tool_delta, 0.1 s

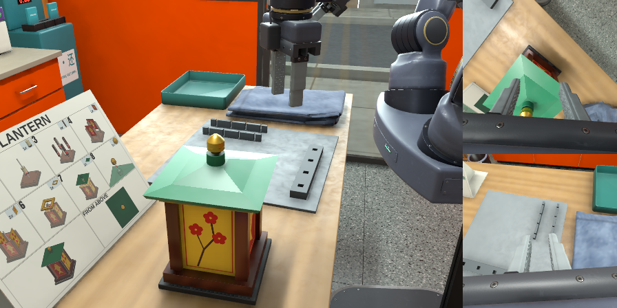R 202 235 1264, -71 71 2, 2 0 100, 24. L 89 239 700, -1 100 0, 35 0 -94, 54. Base. Camera 582, 0 45 89, 100 1 0

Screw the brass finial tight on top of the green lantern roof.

done
